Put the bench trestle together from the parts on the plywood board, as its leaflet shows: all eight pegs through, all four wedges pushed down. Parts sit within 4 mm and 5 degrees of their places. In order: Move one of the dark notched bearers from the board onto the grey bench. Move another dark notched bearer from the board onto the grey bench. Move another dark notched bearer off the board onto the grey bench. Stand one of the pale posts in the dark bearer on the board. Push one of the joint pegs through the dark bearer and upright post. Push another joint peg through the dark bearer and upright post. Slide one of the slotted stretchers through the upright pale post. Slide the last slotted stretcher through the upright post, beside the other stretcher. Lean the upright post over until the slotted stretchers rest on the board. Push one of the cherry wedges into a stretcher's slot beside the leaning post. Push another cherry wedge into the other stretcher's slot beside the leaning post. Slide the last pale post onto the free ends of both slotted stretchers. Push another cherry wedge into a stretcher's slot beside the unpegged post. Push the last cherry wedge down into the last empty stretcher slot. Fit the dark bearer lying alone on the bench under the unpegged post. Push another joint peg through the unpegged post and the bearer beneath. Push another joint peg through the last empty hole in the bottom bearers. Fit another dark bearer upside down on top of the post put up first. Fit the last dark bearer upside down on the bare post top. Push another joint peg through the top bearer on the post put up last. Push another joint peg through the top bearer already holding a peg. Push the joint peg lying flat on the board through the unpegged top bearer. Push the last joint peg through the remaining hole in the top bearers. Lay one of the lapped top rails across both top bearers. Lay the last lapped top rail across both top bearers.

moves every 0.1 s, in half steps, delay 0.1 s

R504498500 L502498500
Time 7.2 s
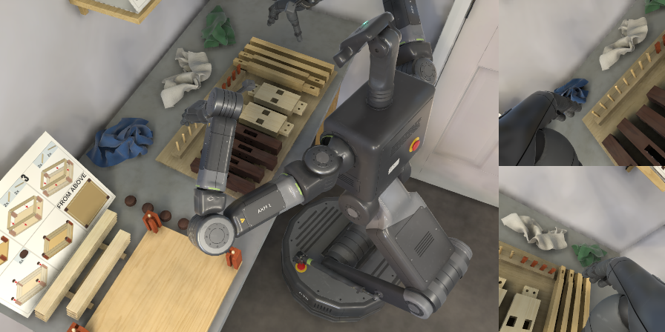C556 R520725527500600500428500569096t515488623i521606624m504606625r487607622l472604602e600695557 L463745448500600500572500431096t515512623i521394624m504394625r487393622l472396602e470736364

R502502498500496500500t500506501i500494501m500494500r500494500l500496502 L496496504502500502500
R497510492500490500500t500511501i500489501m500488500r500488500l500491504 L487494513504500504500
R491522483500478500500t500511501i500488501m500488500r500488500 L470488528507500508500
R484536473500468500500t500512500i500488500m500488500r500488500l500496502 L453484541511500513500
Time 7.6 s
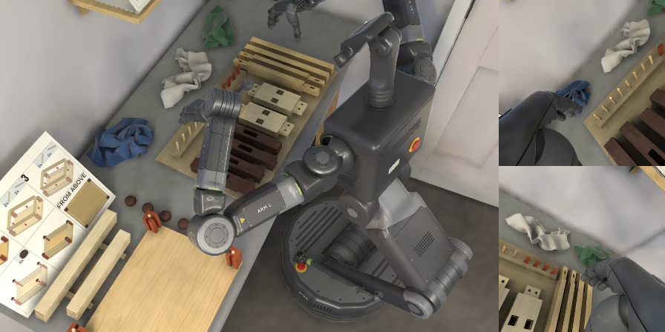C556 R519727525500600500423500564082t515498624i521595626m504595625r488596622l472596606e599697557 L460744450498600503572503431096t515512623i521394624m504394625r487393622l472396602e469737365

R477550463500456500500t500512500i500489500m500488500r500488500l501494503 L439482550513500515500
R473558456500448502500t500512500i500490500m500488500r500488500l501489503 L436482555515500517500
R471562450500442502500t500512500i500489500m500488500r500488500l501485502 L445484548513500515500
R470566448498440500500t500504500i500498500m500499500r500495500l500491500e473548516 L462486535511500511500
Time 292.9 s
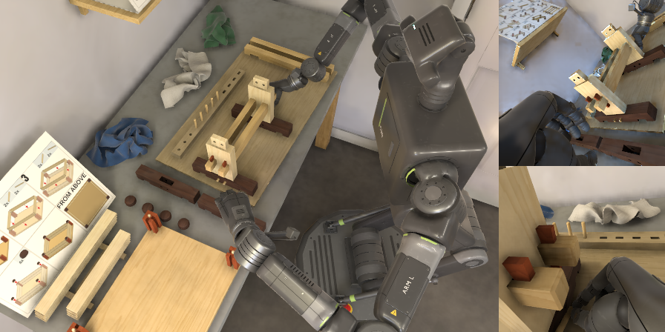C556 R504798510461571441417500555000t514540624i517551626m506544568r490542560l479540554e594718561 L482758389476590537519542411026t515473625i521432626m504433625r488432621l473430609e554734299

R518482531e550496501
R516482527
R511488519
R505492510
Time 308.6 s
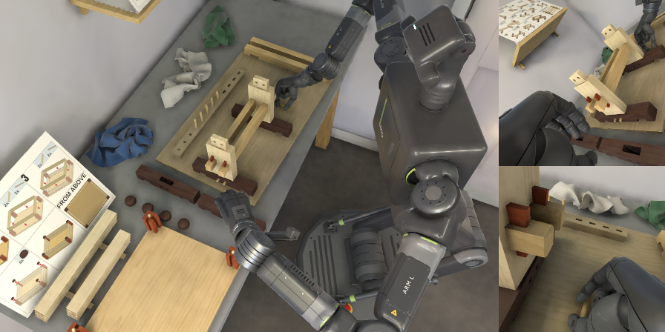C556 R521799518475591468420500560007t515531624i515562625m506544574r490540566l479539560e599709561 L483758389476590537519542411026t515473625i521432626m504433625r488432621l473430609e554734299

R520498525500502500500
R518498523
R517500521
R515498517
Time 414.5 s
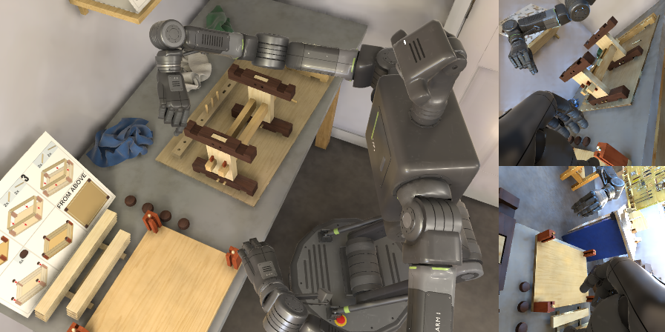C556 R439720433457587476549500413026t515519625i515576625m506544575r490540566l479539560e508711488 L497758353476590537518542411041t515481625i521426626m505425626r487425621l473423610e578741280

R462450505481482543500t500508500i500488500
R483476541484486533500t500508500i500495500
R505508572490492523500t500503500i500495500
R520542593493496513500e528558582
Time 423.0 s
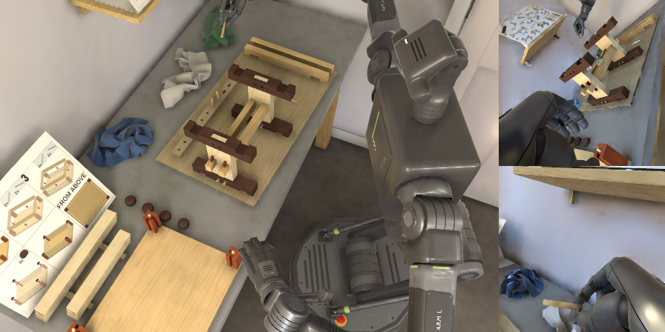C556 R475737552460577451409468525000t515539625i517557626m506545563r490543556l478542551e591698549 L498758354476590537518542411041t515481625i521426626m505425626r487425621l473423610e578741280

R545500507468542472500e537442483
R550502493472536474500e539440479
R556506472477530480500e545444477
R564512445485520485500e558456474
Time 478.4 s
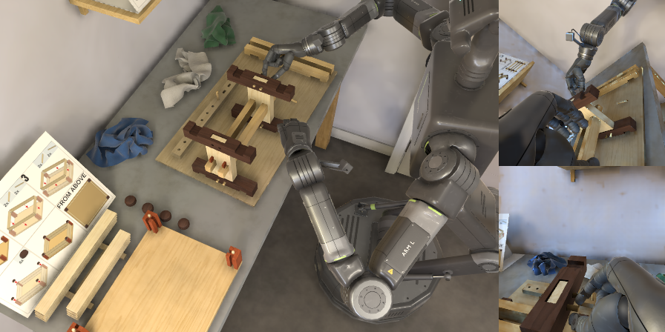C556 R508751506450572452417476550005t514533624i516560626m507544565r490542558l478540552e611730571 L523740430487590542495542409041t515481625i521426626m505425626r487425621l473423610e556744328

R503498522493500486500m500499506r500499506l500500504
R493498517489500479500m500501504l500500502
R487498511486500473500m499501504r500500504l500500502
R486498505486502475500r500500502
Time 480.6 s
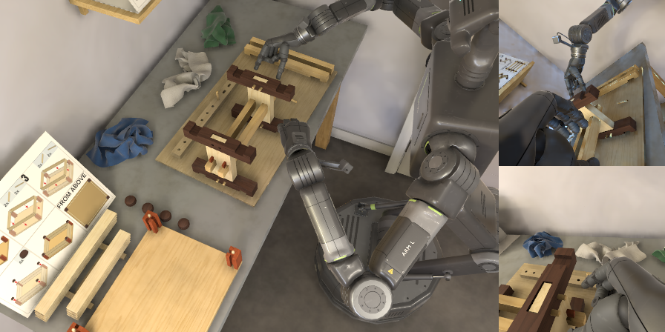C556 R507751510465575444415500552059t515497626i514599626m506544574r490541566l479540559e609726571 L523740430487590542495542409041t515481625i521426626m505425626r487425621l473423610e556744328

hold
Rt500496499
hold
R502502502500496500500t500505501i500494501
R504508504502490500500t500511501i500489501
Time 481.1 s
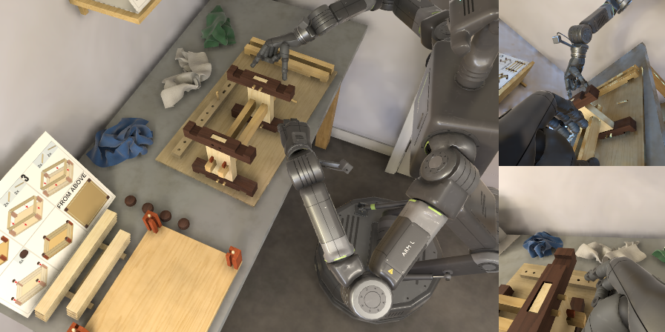C556 R507751510465575443415500552071t515488623i515603624m506544574r490541566l479540559e609726571 L523740430487590542495542409041t515481625i521426626m505425626r487425621l473423610e556744328

R509522511504480500500t500514501i500489500
R513534515508466501500t500511501i500493498e527490510
R515546521510454501500i500492490
R518550523510448503500i501488482
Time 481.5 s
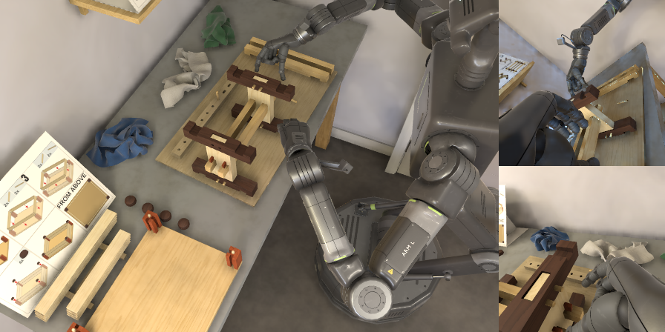C556 R509756512475577441407498537048t515503627i515589625m506544574r490541566l479540559e613724572 L523740430487590542495542409041t515481625i521426626m505425626r487425621l473423610e556744328

R520556527510444503500t500500497i501490485
R520558527512442503500t500505493i501491492
R520558523512442503500t500510486i501490498
R519558521512440503500t500511484i501489500
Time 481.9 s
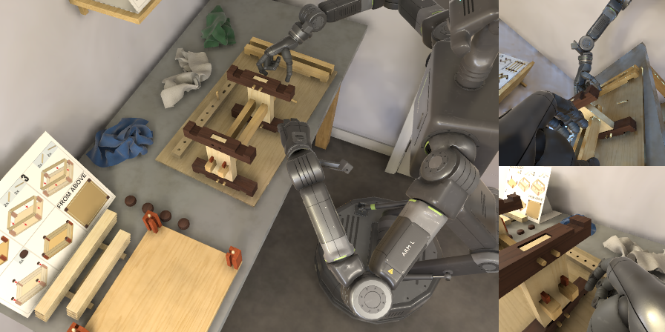C556 R514768518496581442400495500036t515508621i516574608m506544574r490541566l479540559e613728572 L523740430486590542495542409041t515481625i521426626m505425626r487425621l473423610e556744328

R521560521512438503500t501510488i501495500
R521560521514438503500t501509494i500496500
R521560521514438503500t501510498
R521560521514438503500t501509500i500499500
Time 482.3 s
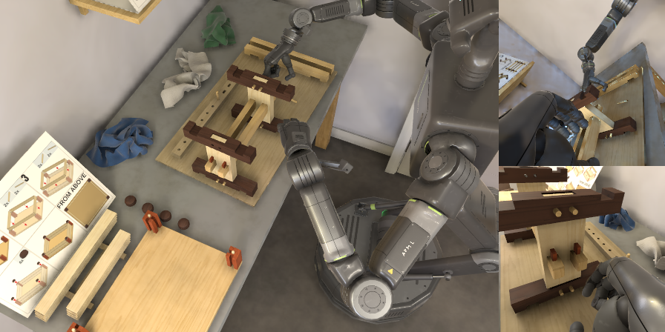C556 R518780522517586452409495460018t516521606i517566608m506543574r490541566l479540559e606735568 L523740430486590542495542409041t515481625i521426626m505425626r487425621l473423610e556744328

R521558521512440503500t500501499i501495498m500500499
R519554519512446503500t500497500i500499500m500500501
R517544515510456503500t501501500m500500501
R513532511508468501500
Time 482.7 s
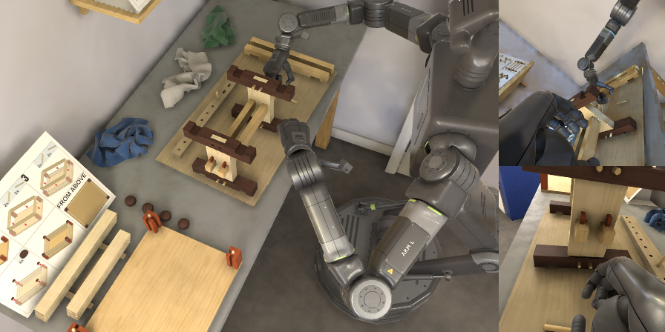C556 R522792527531590468431498428014t517524606i518563607m506543574r490541566l479540559e598739563 L523740430487590542495542409041t515481625i521426626m505425626r487425621l473423610e556744328

R511518507504478500500t501504500
Rt500503499i501496499m500500499
Rt500501500i500499500
Rt500501500i500501500
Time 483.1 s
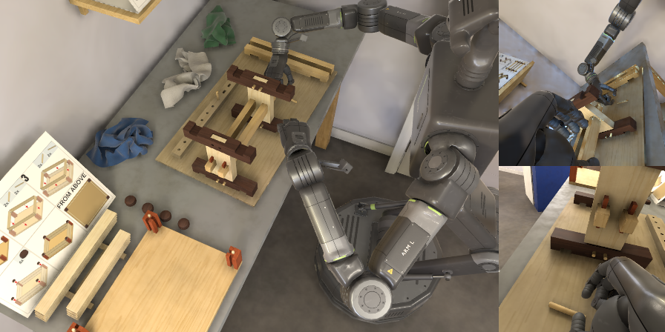C556 R524796529534590474440499420009t518529606i518562607m506543574r490541566l479540559e595740561 L523740430487590542495542409041t515481625i521426626m505425626r487425621l473423610e556744328

hold
Rm500500501
R500502500502500502500
R500504500
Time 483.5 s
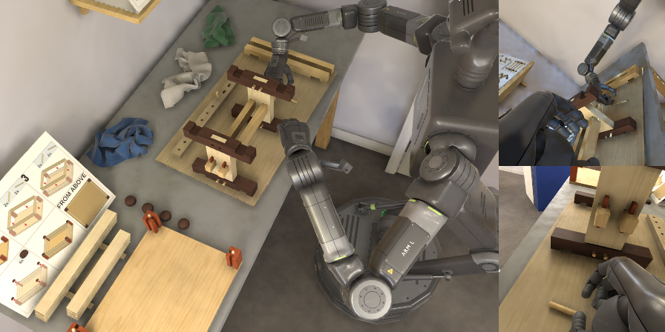C556 R524796529534590474440500420009t518530606i518564608m506543574r490541566l479540559e595740561 L523740430487590542495542409041t515481625i521426626m505425626r487425621l473423610e556744328

R502510498
R502514498e496500498
R502520498
R500522500
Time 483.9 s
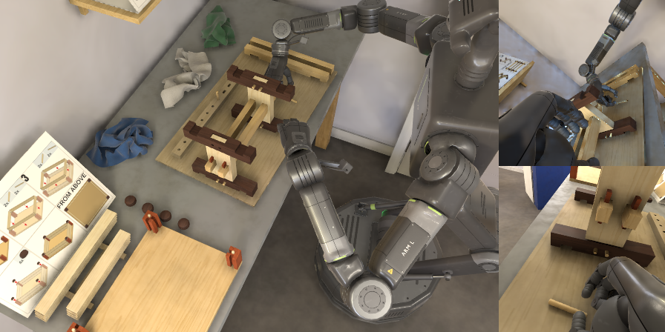C556 R524798528534591475440500420009t518530606i518565608m506543575r490541566l479540559e595740561 L523740430487590542495542409041t515481625i521426626m505425626r487425621l473423610e556744328

R500524500
R500520500
R500514500
R502508500
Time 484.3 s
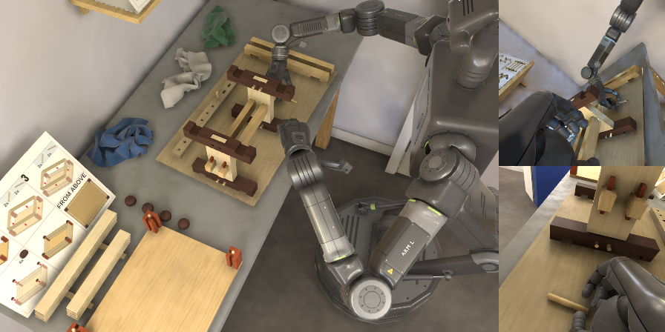C556 R524803529534591475440500420009t518530606i518565608m506543575r490541566l479540559e594742559 L523740430487590542495542409041t515481625i521426626m505425626r487425621l473423610e556744328

R502504498
hold
hold
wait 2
R502498500
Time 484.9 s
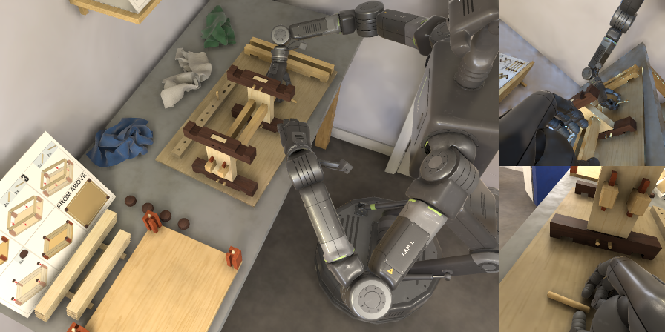C556 R524804528534591475440500420009t518530606i518565608m506543575r490541566l479540559e594743559 L523740430487590542495542409041t515481625i521426626m505425626r487425621l473423610e556744328

R502500500
hold
R502500500
R502500500
hold
R502502500
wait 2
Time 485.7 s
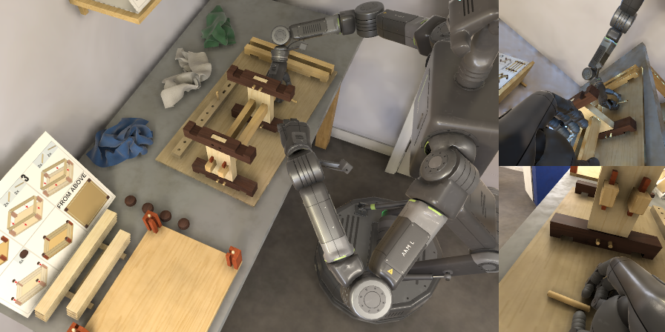C556 R524804528534591475440500420009t518530606i518564608m506543575r490541566l479540559e593743559 L523740430487590542495542409041t515481625i521426626m505425626r487425621l473423610e556744328

Rt500504500i500496500
R502500500i500495500
hold
Rt499503500i500495500
hold
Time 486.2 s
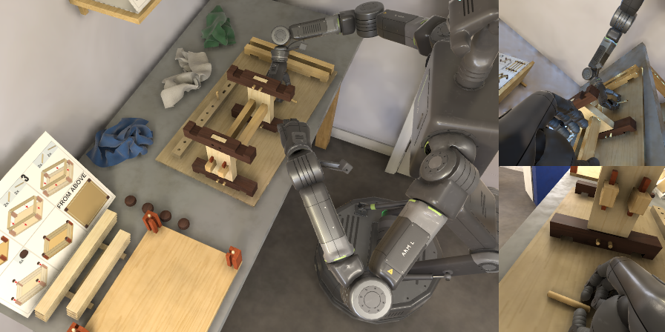C556 R523804528534591475440500420003t518534606i518559607m506543575r490541566l479540559e593743559 L523740430487590542495542409041t515481625i521426626m505425626r487425621l473423610e556744328

Ri501496500
Rt500502500i501495500
hold
Rt500503500i500498500
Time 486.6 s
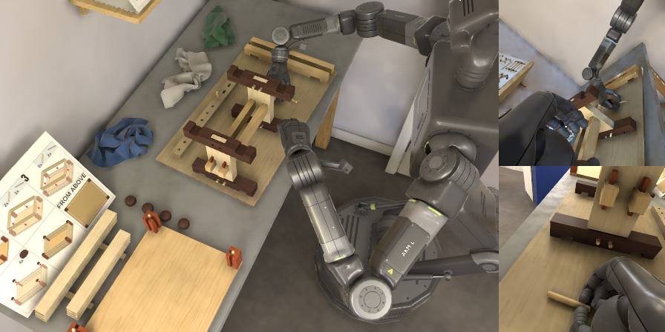C556 R524804528534591475440500420000t518536606i519555608m506543575r490541566l479540559e594743559 L523740430487590542495542409041t515481625i521426626m505425626r487425621l473423610e556744328

Rt500500499i500499499m500500499
Rt500502498i500497498m500500497r500500497l500500498
hold
Rt500503499m500500497r500500497l500500497
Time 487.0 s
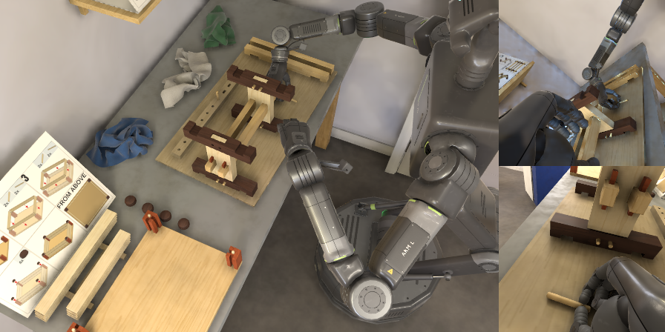C556 R524804528534591475440500420000t518536605i519554607m506543572r490541564l479540558e594743559 L523740430487590542495542409041t515481625i521426626m505425626r487425621l473423610e556744328

Rm500500497r500500497
Rt500502500i500498500m500500497r500500497l500500498
Rm500500497r500501498l500501498
hold
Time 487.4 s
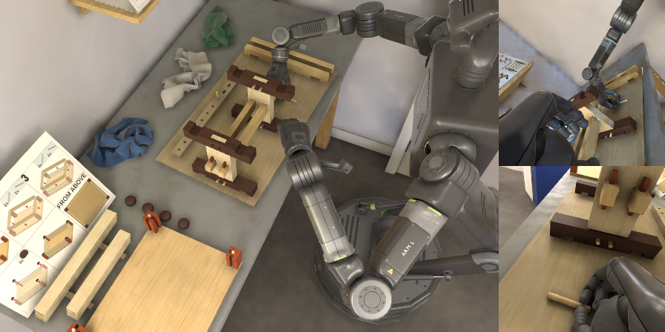C556 R524804528534591475440500420000t518536606i519554608m506543569r490541560l478540555e594743559 L523740430487590542495542409041t515481625i521426626m505425626r487425621l473423610e556744328

Rt500503499i500497499m500501498r500501499
Rt500504499r500501499l500500499
Ri501496498m500501498r500501498
Rl500500498
R502498500
Rm500500499
R502496500t500503499i500497499
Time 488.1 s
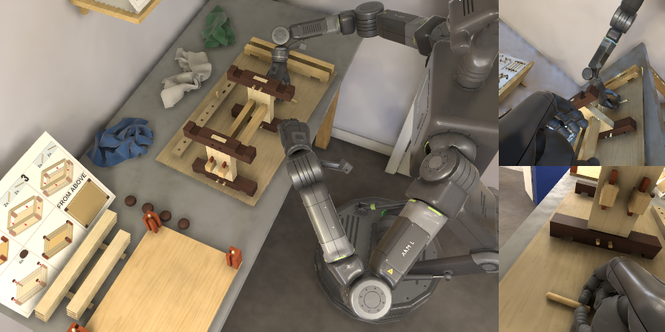C556 R524804528534591475440500420000t518536606i519554608m506545565r490542558l478541552e594743559 L523740430487590542495542409041t515481625i521426626m505425626r487425621l473423610e556744328

R502492500t500502499i500498499l501500501
R502486500m500499502r500499501
R502482498l500500502
R502478498m500500502r500499502
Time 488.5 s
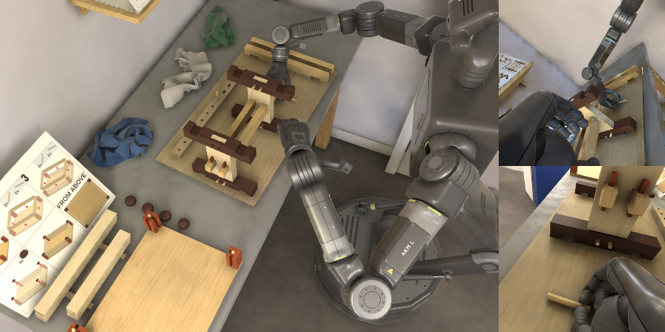C556 R524803528534591475440500420000t517536606i519554608m506544566r490542559l479541553e594742559 L523740430487590542495542409041t515481625i521426626m505425626r487425621l473423610e556744328

R502478500
R500478502
R500480500
R500480498
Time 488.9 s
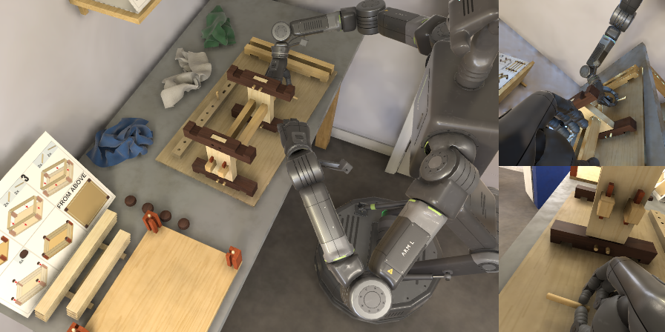C556 R524799529534591475440500420000t517536606i519554608m507544567r490541560l478541554e594741560 L523740430487590542495542409041t515481625i521426626m505425626r487425621l473423610e556744328

R502484498
R502488500
hold
hold
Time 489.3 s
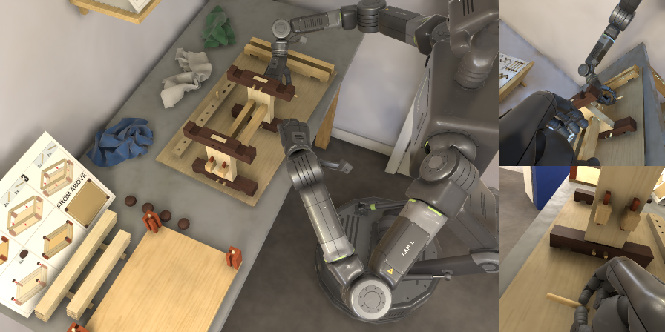C556 R524797528534591475440500420000t517536606i519554608m507544567r490541560l478541554e595740561 L523740430487590542495542409041t515481625i521426626m505425626r487425621l473423610e556744328

hold
R500484494500506500500
R495464488500514500500
R487434479500528500500
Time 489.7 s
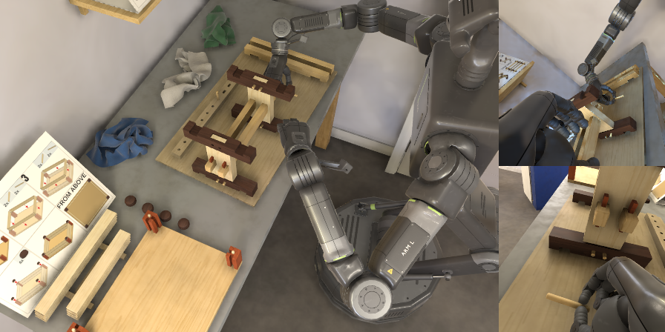C556 R523794527533591474437500422000t517536606i519554608m507544567r490541560l478541554e596739562 L522740430487590542495542409041t515481625i521426626m505425626r487425621l473423610e556744328

R482410471498540500500
R477386463498548500500e536450532
R475374462498554500500
R473368458496558500500
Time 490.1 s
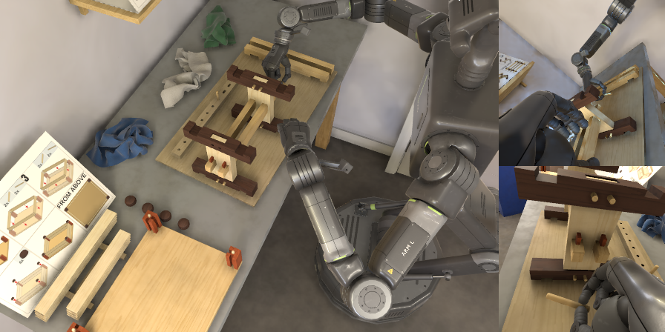C556 R518774521523591465417500444000t517536606i519554608m507544567r490541560l478541554e602730567 L523740430487590542495542409041t515481625i521426626m505425626r487425621l473423610e556744328

R475370456496558500500
R473374454496558500500i501497498m500500501
R471380450496558500500t501503499i501496498
R464404440496560500500m500500499r499501499l501500499e467446490
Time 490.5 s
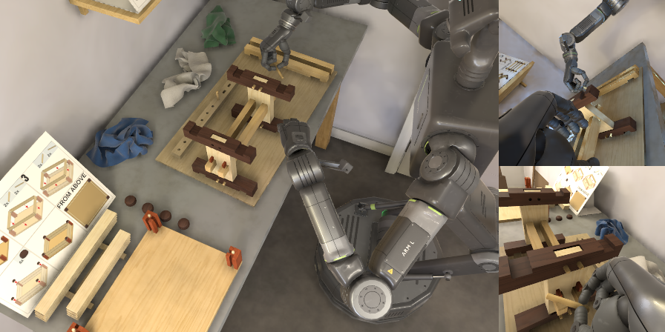C556 R512750512507590457402499481000t518536606i519554608m507544568r490541560l478541554e603720569 L523740430487590542495542409041t515481625i521426626m505425626r487425621l473423610e556744328

R457428429496560498500t500504498m500500498r499501498
R448460415496562498500m500500498l500500498
R441480406496562498500m500500498r500501498
R437498400498560500500
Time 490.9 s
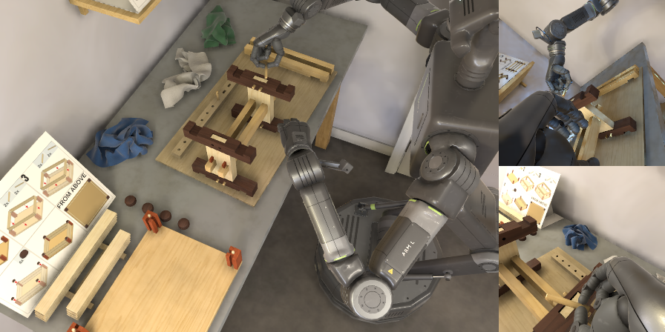C556 R502740496490589455402500521000t517536606i519554608m507544565r490542558l478541553e590713563 L523740430487590542495542409041t515481625i521426626m505425626r487425621l473423610e556744328

R433506398498554500500
R431516396498540500500e397494405
R431524396498528500500e407498398
R435532404e423508403
